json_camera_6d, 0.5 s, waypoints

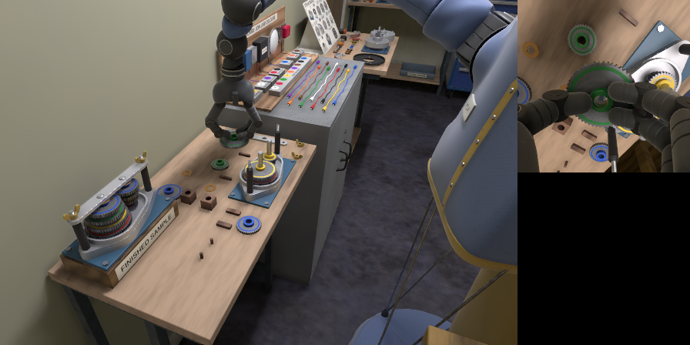R -68 -104 1034, -1 81 59, 99 -9 14, 16, tips 0 -24 159, 15 14 161, -15 16 161. Base. Camera 656, 0 -81 -58
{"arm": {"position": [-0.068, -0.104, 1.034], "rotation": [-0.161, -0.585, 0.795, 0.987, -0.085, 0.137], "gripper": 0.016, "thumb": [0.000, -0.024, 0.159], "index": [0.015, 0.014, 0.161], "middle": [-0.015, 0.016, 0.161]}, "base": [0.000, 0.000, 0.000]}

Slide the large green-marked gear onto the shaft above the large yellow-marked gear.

{"arm": {"position": [0.005, -0.085, 0.985], "rotation": [-0.139, -0.579, 0.803, 0.990, -0.079, 0.115], "gripper": 0.001, "thumb": [0.000, -0.005, 0.148], "index": [0.015, -0.001, 0.151], "middle": [-0.015, 0.000, 0.151]}, "base": [0.000, 0.000, 0.000]}
